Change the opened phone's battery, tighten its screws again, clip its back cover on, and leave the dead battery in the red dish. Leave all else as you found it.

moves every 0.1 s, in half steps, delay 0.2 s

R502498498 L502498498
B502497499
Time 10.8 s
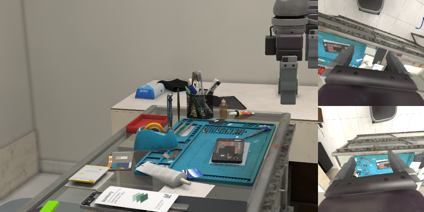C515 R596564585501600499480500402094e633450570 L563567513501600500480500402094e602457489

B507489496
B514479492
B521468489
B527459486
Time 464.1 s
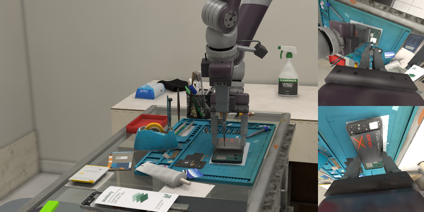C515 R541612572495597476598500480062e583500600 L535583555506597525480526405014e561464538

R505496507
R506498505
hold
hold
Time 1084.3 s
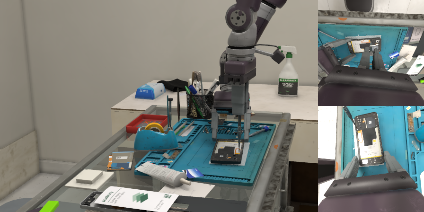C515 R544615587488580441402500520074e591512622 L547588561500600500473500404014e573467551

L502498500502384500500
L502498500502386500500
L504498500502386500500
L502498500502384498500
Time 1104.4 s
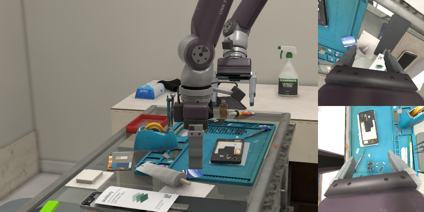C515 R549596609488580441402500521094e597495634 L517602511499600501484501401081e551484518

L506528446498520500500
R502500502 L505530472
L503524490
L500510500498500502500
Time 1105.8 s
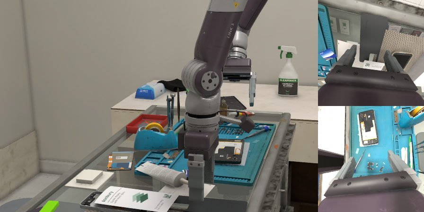C515 R549596609488580441402500520094e597495634 L518610499499600500469500405081e549491510

hold
hold
L510514501498496500500
L516532500498492502500
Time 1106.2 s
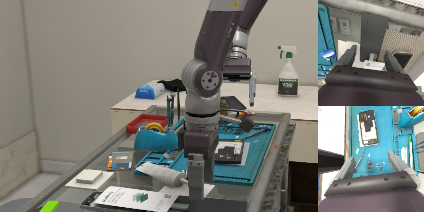C515 R549596609488580441402500520094e597495634 L518610499499600500469500405081e549491510

L514536499
L508530499498496500500
L504518500
L502508502
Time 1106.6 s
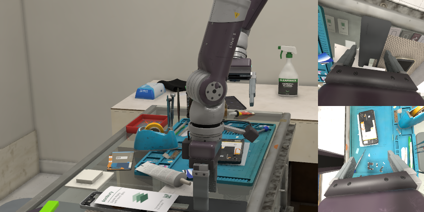C515 R549596609488580441402500521094e597495634 L520618499499600499473499404081e548496509

L504502502500500502500
L504502502
hold
hold
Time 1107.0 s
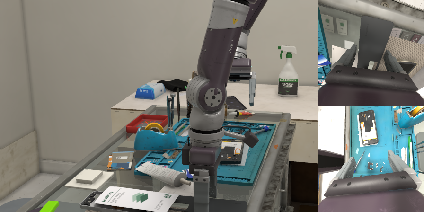C515 R549596609488580441402500520094e597495634 L520618499498600499473498404081e548498509

hold
L502502500
L502502500502500500500
hold
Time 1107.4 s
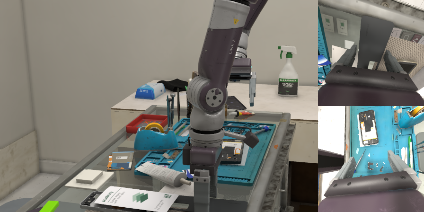C515 R549596609488580441402500520094e597495634 L520618499499600499473499404081e548498509

hold
hold
L504502500498500500500
L504504500
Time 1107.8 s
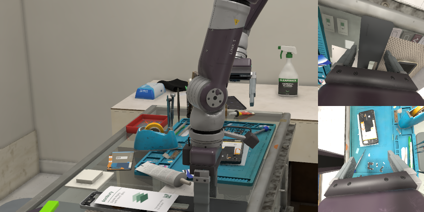C515 R549596609488580441402500521094e597495634 L520618499498600500473499404081e548498509

hold
hold
hold
L504502500500500500500
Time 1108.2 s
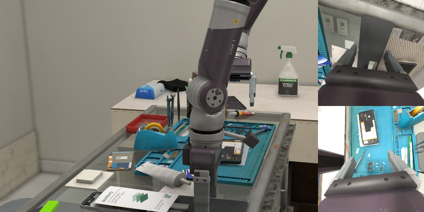C515 R549596609488580441402500521094e597495634 L520618499498600499473499404081e548498509

hold
hold
hold
L504502502500500498495
hold
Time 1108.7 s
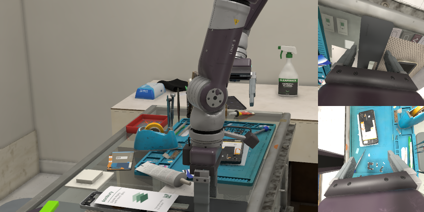C515 R549596609488580441402500521094e597495634 L520618499498600499473499404081e548498509

L504502502500502500495
hold
L504502500500500500495
hold
